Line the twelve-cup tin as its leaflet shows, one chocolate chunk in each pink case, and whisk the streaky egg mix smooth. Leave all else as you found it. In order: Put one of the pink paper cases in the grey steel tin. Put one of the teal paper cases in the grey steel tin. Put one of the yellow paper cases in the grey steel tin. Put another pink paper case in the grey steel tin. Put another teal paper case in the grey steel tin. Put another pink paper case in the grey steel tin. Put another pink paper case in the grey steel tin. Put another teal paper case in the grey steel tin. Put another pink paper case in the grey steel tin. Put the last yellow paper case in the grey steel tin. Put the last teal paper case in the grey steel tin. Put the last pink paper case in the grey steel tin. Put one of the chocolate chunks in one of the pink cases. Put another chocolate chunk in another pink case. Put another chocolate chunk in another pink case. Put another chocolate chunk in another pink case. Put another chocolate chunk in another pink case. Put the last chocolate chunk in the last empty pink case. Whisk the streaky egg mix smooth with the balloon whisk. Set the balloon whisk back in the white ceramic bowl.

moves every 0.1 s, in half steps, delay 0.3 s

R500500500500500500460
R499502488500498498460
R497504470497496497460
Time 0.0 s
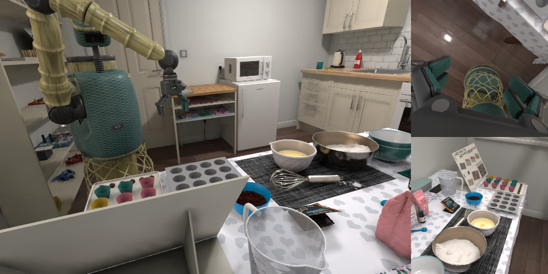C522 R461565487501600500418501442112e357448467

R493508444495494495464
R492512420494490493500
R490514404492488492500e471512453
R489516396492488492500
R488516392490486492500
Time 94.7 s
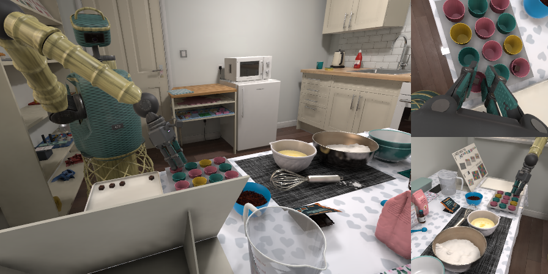C522 R470594419541591489473500404020e349471428

R483472496
R455470490500496500500e439494483
R429476483500494500509e412498475
R408488476500494500500
R400496475502494500500
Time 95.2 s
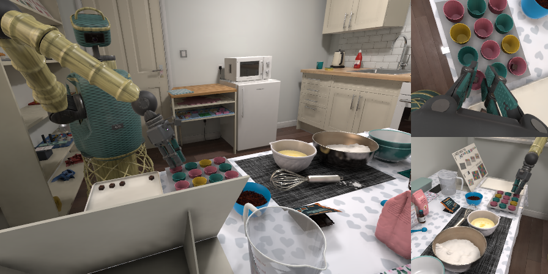C522 R469591418541591488473500404020e346470428

R400498475502494500500e392512475
R400502474500494502500e392518477
R404506475500494502500e398520482
R416510480500494502500e409522486
R433516484500496502500
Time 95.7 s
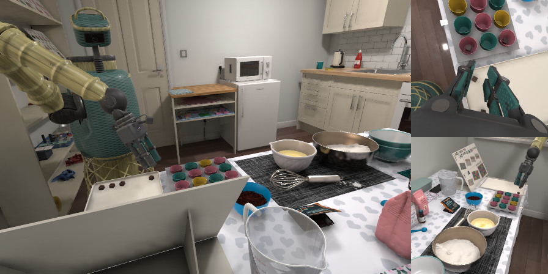C522 R444587412542590491479500402029e319470422

R454522488
R474520494
R487514497
R494508499
hold
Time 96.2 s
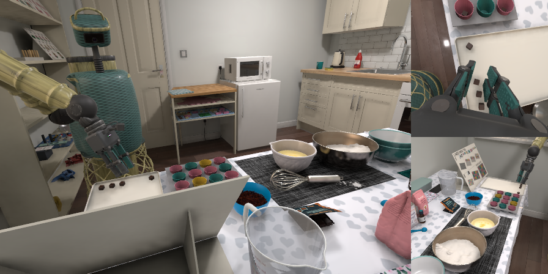C522 R423591406542591493483500401029e297475418

hold
hold
R504514499
R506528499
R506532501
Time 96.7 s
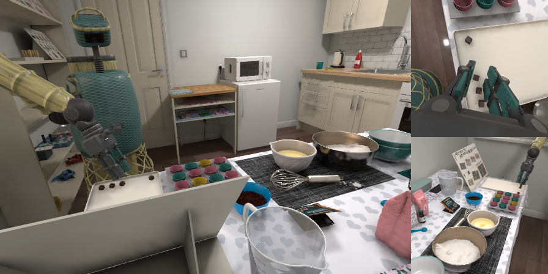C522 R421593406541591493483500402029e296476418

R502526502e514506491
Re505506493
R500504500
R500500500
R500500500500498500483
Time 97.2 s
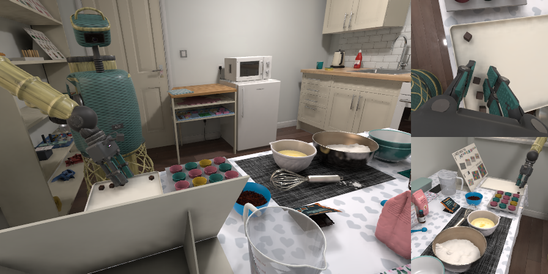C522 R422600406541591493483500402029e301476417

hold
hold
hold
R502490502
R502474502
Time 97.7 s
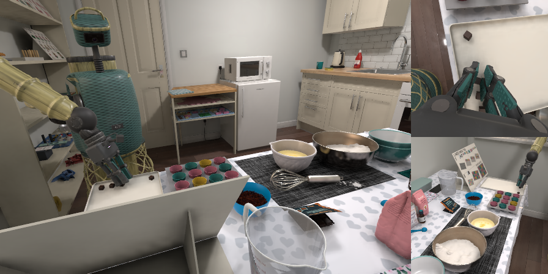C522 R422600405541591493483500401015e301477416

R513458501
R531448503
R554454502
R579468505e562494500
R594484505e584498497
